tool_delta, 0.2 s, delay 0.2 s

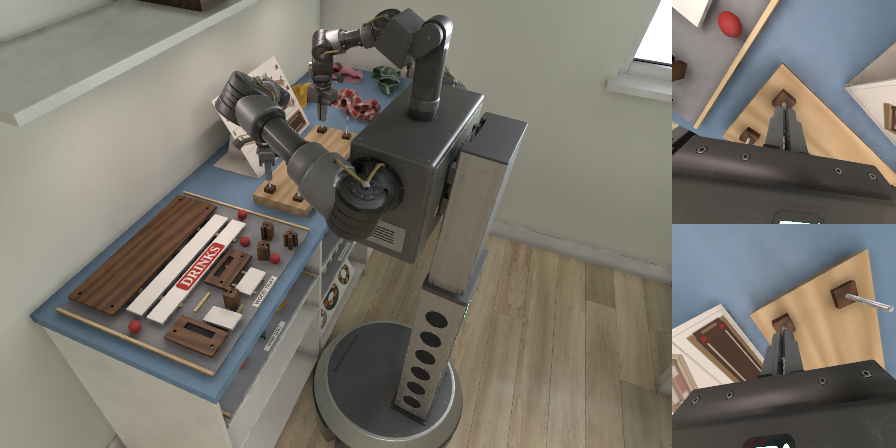R -28 852 1553, 0 100 0, 79 0 -61, 5. L -189 851 1169, 0 100 0, -11 0 99, 4. Base. Camera 948, 2 67 74, 100 -3 0

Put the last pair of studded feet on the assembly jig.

R500500504500500500526 L501500505500500500526 B500500500
